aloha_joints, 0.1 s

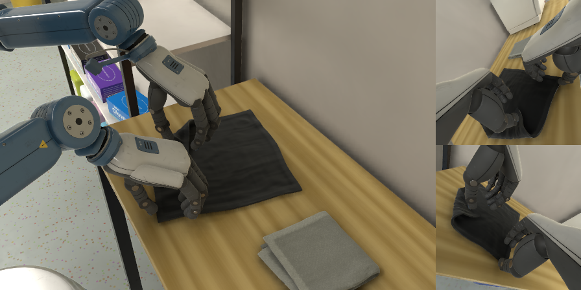R joints -37 22 0 129 -12 -61 49, 392 -386 32, 5 -3 -100, 88 -46 6, 43, tips 21 35 177, 30 99 178, 6 99 178, -18 100 173, -39 103 155. L joints 24 -1 -62 90 20 -65 3, 513 -293 72, 0 0 -100, -47 88 0, 43, tips 21 -34 177, 30 -99 178, 6 -99 178, -18 -99 173, -39 -103 155. Torso joints 627. Camera 74 -869 657, 52 56 -65, 72 -70 -2
[0.427, -0.022, -1.086, 1.579, 0.344, -1.143, 0.055, 0.32, 0.021, -0.034, 0.177, 0.030, -0.099, 0.178, 0.006, -0.099, 0.178, -0.018, -0.099, 0.173, -0.039, -0.103, 0.155, -0.650, 0.377, 0.004, 2.250, -0.213, -1.057, 0.850, 0.32, 0.021, 0.035, 0.177, 0.030, 0.099, 0.178, 0.006, 0.099, 0.178, -0.018, 0.100, 0.173, -0.039, 0.103, 0.155, 0.627]

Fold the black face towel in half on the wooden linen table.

[0.427, -0.022, -1.086, 1.578, 0.344, -1.143, 0.055, 0.32, 0.022, -0.034, 0.177, 0.030, -0.099, 0.178, 0.006, -0.100, 0.178, -0.018, -0.099, 0.173, -0.039, -0.103, 0.155, -0.648, 0.367, -0.002, 2.229, -0.227, -1.038, 0.853, 0.32, 0.022, 0.034, 0.177, 0.030, 0.099, 0.178, 0.006, 0.099, 0.179, -0.018, 0.099, 0.173, -0.039, 0.103, 0.155, 0.627]
